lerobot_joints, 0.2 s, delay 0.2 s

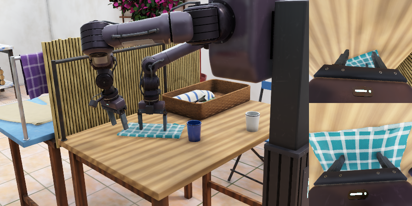R joints 73 -6 -106 45 -68 -2 20, 527 27 14, 0 0 -100, -84 -54 0, 100. L joints 84 44 -108 83 -59 9 40, 524 209 83, 0 -24 -97, 100 0 0, 70. Torso joints 795. Camera -588 998 583, 72 -63 -29, -67 -74 -5
{"right_j1.pos": 73.1, "right_j2.pos": -5.6, "right_j3.pos": -105.8, "right_j4.pos": 45.1, "right_j5.pos": -68.2, "right_j6.pos": -2.5, "right_j7.pos": 20.2, "right_grip.pos": 91, "left_j1.pos": 84.4, "left_j2.pos": 44.3, "left_j3.pos": -107.6, "left_j4.pos": 83.0, "left_j5.pos": -59.3, "left_j6.pos": 9.2, "left_j7.pos": 39.6, "left_grip.pos": 64, "t1.pos": 795.0}

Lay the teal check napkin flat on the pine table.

{"right_j1.pos": 71.5, "right_j2.pos": -2.9, "right_j3.pos": -101.9, "right_j4.pos": 47.1, "right_j5.pos": -69.4, "right_j6.pos": -6.4, "right_j7.pos": 32.6, "right_grip.pos": 91, "left_j1.pos": 84.4, "left_j2.pos": 44.3, "left_j3.pos": -107.5, "left_j4.pos": 83.0, "left_j5.pos": -59.3, "left_j6.pos": 9.3, "left_j7.pos": 39.6, "left_grip.pos": 64, "t1.pos": 794.8}
